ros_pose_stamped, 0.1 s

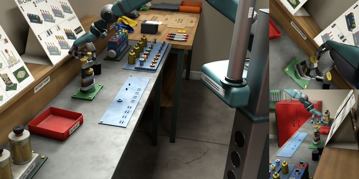R 373 627 967, 4 -2 -100, 41 91 0, 22, tips 17 21 106, 17 73 108, 6 43 74. Base. Camera -978 822 1472, 86 -27 -42, -29 -96 3
pose: {position: {x: 0.3726, y: 0.6268, z: 0.9671}, orientation: {x: 0.207, y: 0.978, z: -0.005, w: 0.023}}
gripper: {position: 0.0219}
thumb: {thumb_x: 0.0169, thumb_y: 0.0210, thumb_z: 0.1065}
index: {index_x: 0.0166, index_y: 0.0726, index_z: 0.1076}
middle: {middle_x: 0.0063, middle_y: 0.0433, middle_z: 0.0740}
base: {forward: 0.0000, left: 0.0000, turn_left: 0.000}

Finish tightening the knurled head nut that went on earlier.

pose: {position: {x: 0.3725, y: 0.6274, z: 0.9679}, orientation: {x: 0.142, y: 0.987, z: -0.010, w: 0.072}}
gripper: {position: 0.0224}
thumb: {thumb_x: 0.0170, thumb_y: 0.0208, thumb_z: 0.1067}
index: {index_x: 0.0171, index_y: 0.0722, index_z: 0.1076}
middle: {middle_x: 0.0063, middle_y: 0.0433, middle_z: 0.0742}
